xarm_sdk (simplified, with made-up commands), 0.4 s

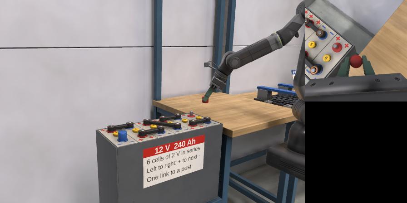R 424 285 959, 37 34 -87, 68 -73 1, 31. Base. Camera -478 1168 1236, 82 -52 -23, -53 -85 0
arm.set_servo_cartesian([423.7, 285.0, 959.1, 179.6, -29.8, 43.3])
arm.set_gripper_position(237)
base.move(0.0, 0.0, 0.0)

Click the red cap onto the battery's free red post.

arm.set_servo_cartesian([418.9, 366.6, 945.6, 180.3, -30.1, 45.9])
arm.set_gripper_position(3)
base.move(-0.1, -0.2, 0.0)
